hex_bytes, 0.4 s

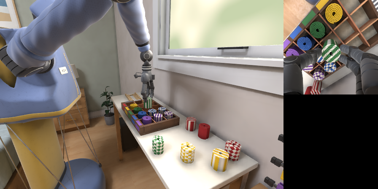R 28 296 837, 0 100 -1, 38 1 93, 44, tips 0 -34 176, 15 33 178, -15 33 178. Base. Camera 434, -1 31 95, 100 3 0

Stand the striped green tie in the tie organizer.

81880E83480F7F7800CF2800800800800800800800800800800800800
